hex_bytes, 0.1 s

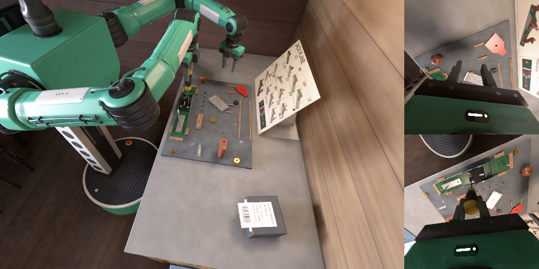R -37 492 664, 0 100 0, 32 0 95, 28. L 162 571 850, 1 100 0, 78 -1 -63, 47. Base. Camera 716, 3 81 59, 100 -4 0

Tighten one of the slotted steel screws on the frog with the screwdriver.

7FF7F680F7F3811832FF8800800800800800800934800800800
